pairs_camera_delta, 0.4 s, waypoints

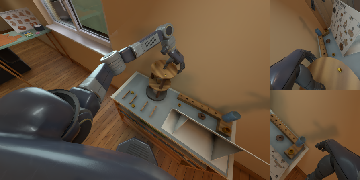R 666 214 365, 0 57 82, 39 -75 53, 96, tips 15 -12 123, 21 106 124, 4 106 125, -13 107 122, -28 104 102. L 247 -134 598, -1 55 83, -94 -28 18, 73, tips 16 1 125, 24 -87 125, 6 -87 125, -10 -43 56, -22 -42 51. Base. Head 23 55. Camera 724, 0 -57 -82

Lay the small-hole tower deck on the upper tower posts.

R: position x=+0 y=+0 z=+0 | L: position x=-1 y=+1 z=+1 rotation rx=+0.1 ry=-0.1 rz=+0.1 grip=-15 thumb thumb_x=+1 thumb_y=-31 thumb_z=-1 index index_x=-1 index_y=+16 index_z=-1 middle middle_x=+0 middle_y=+15 middle_z=-2 ring ring_x=+0 ring_y=+0 ring_z=+0 little little_x=+1 little_y=+0 little_z=+0 | base forward=+0 left=+0 turn_left=+0.0
